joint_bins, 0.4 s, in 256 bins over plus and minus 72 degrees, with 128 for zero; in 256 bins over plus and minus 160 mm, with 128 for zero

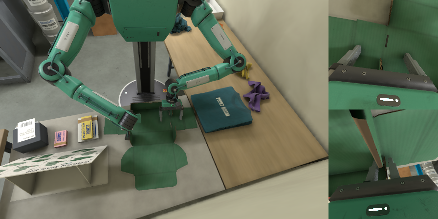R joints 70 25 -98 81 102 -89 55, 504 -112 24, -53 1 -85, -1 -100 0, 25. L joints 57 38 -93 114 28 -77 85, 527 123 18, 47 0 -88, 0 -100 0, 110. Torso joints 673. Base. Camera 957 -41 863, -50 13 -85, 13 99 8

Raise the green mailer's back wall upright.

131 127 130 123 128 125 125 107 128 128 128 128 128 128 128 255 128 128 128 128
